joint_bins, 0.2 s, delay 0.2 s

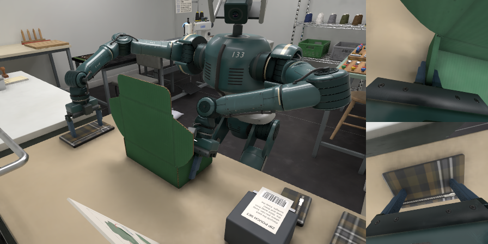R joints 106 48 -123 74 -73 74 -72, 541 -367 27, 0 0 -100, -100 -4 0, 110. L joints 101 37 -113 114 -117 68 -96, 489 132 24, 45 1 -89, -2 -100 -2, 9. Torso joints 265. Base. Camera 929 487 501, -67 -58 -47, -65 76 -1

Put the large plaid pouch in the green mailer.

129 132 130 143 122 127 105 255 128 128 128 128 128 128 128 0 128 128 128 128
